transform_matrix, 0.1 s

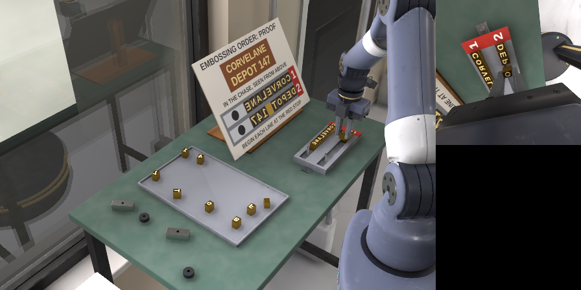R 220 -423 58, 0 0 -100, -93 37 0, 19. Base. Camera 212 780 874, 25 -76 -60, -95 -30 -2
matrix: -0.368 -0.930 0.002 0.220 -0.930 0.368 -0.005 -0.423 0.004 -0.004 -1.000 0.058; gripper: 0.019
base: 0.000 0.000 0.000

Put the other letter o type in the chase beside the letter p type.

matrix: -0.360 -0.933 0.003 0.219 -0.933 0.360 -0.002 -0.423 0.001 -0.004 -1.000 0.051; gripper: 0.015
